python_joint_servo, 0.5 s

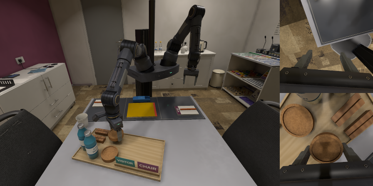R joints 38 64 -27 50 13 54 36, 454 -631 54, 0 0 -100, -100 -2 0, 83. L joints -28 47 -14 121 -25 21 -14, 364 95 133, -1 0 -100, -82 -57 1, 76. Torso joints 589. Base. Camera 982 -809 581, -74 49 -46, 56 83 -3
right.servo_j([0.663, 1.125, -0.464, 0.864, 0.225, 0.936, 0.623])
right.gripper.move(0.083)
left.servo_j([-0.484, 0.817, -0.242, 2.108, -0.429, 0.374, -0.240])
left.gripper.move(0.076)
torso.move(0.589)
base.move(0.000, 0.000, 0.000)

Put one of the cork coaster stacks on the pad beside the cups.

right.servo_j([0.748, 0.854, -0.439, 1.302, 0.212, 0.738, 0.387])
right.gripper.move(0.068)
